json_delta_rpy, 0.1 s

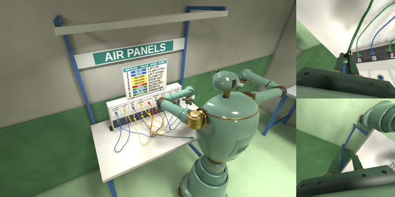R 323 -498 277, 15 14 -98, -64 77 1, 31. L 465 -32 214, 36 -28 -89, 61 79 0, 13. Base. Camera -477 803 1079, 76 -33 -55, -42 -90 -4

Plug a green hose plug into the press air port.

{"left": {"position": {"x": 17.6, "y": 14.3, "z": 7.5}, "rotation": {"roll": 0.1, "pitch": -0.1, "yaw": 6.3}, "grip": 0.00}}
